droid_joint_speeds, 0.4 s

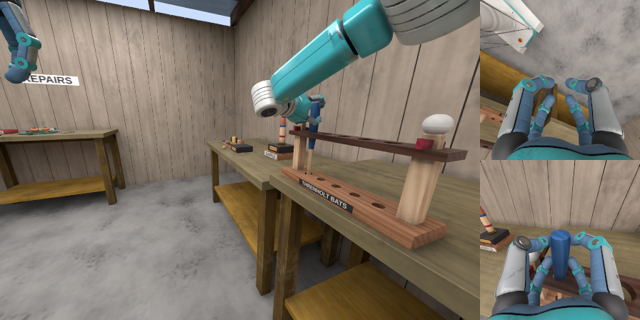R joints 103 28 -122 54 -127 93 72, 682 -374 242, 38 -91 -14, -69 -19 -70, 38, tips 0 -25 123, 27 0 123, 0 26 122, -25 0 123. L joints 102 64 -71 97 -71 99 147, 465 232 289, 3 -1 -100, -1 100 -1, 28, tips 0 20 123, 21 0 123, 0 -21 123, -21 0 123. Torso joints 396. Base. Head -12 15. Camera 169 -20 236, 94 -20 -26, -21 -98 0

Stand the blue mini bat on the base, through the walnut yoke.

[0.00, 0.00, 0.00, 0.00, 0.00, 0.00, 0.00, 0.65, 0.003, -0.033, 0.008, 0.038, -0.003, 0.010, 0.008, 0.042, 0.013, -0.040, -0.003, 0.010, 0.00, 0.00, 0.00, 0.00, 0.00, 0.00, 0.00, 0.78, 0.000, 0.000, 0.000, 0.000, 0.000, 0.000, 0.000, 0.000, 0.000, 0.000, 0.000, 0.000, 0.000, 0.000, 0.000, 0.000, 0.00, 0.00]
